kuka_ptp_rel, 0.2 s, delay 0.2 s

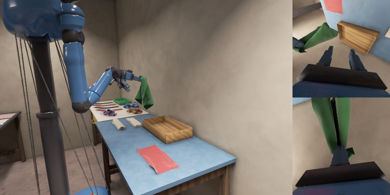R joints -38 -6 136 -39 -68 30, 503 -53 464, 95 0 -31, 0 100 0, 2. L joints 17 -3 131 49 -100 1, 462 158 384, 46 -63 -62, 23 76 -60, 52. Torso joints 837. Base. Camera 92 -1197 541, 36 92 -17, 93 -37 -4

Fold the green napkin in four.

R: GRIP(2.9)
L: PTP_REL {A1 0.36, A2 2.43, A3 -1.68, A4 5.94, A5 -0.72, A6 7.47}
L: GRIP(55.2)
